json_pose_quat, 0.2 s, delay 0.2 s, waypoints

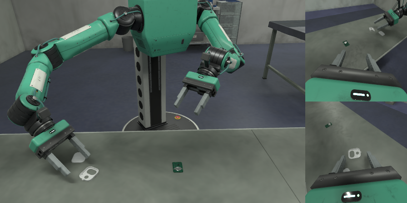R 650 -645 40, 64 43 -63, 55 -83 -1, 68. L 672 -282 124, 29 -77 -57, -94 -35 0, 66. Camera 1183 -674 483, -78 41 -47, 48 88 -3
{"right": {"position": [0.650, -0.645, 0.040], "rotation": [0.127, -0.866, -0.260, -0.408], "gripper": 0.068}, "left": {"position": [0.672, -0.282, 0.124], "rotation": [0.263, 0.728, -0.507, 0.380], "gripper": 0.066}}

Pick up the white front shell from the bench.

{"right": {"position": [0.670, -0.624, 0.023]}, "left": {"position": [0.672, -0.283, 0.124], "rotation": [0.264, 0.726, -0.510, 0.379]}}
